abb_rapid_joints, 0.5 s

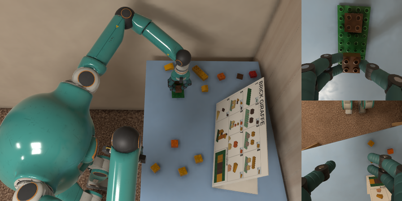R joints 128 52 -47 109 121 -116 7, 365 -75 355, 0 0 -100, 0 100 0, 55, tips 0 -37 145, 12 35 146, -12 35 146. L joints 94 104 -84 106 -80 70 36, 438 463 55, -1 1 -100, 97 23 -1, 25, tips 0 20 144, 12 -22 146, -12 -22 146. Torso joints 385. Base. Camera 499 -334 1253, -13 50 -86, 97 22 -2
T_ROB_R: MoveAbsJ [128.2,52.2,-47.2,108.6,120.9,-115.7,6.9], vmax, fine, tool0;
T_ROB_R: g_MoveTo 55.4;
T_ROB_R: Set_thumb [0.0,-37.2,145.0];
T_ROB_R: Set_index [11.5,35.3,146.1];
T_ROB_R: Set_middle [-11.5,35.3,146.1];
T_ROB_L: MoveAbsJ [94.4,104.3,-84.3,105.8,-80.5,70.1,35.5], vmax, fine, tool0;
T_ROB_L: g_MoveTo 25.2;
T_ROB_L: Set_thumb [0.0,20.5,144.5];
T_ROB_L: Set_index [11.5,-22.0,146.0];
T_ROB_L: Set_middle [-11.5,-21.6,146.0];
Set_torso [384.5];
Set_base [0.0,0.0,0.0];

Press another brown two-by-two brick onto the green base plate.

T_ROB_R: g_MoveTo 55.8;
T_ROB_R: Set_thumb [0.0,-37.7,145.2];
T_ROB_R: Set_index [11.5,35.7,146.2];
T_ROB_R: Set_middle [-11.5,35.7,146.2];
T_ROB_L: MoveAbsJ [92.8,102.8,-85.1,104.6,-81.6,68.8,35.0], vmax, fine, tool0;
T_ROB_L: g_MoveTo 10.2;
T_ROB_L: Set_thumb [0.0,-8.6,129.9];
T_ROB_L: Set_index [11.5,1.0,137.2];
T_ROB_L: Set_middle [-11.5,2.5,137.0];
Set_base [0.0,-0.1,0.0];
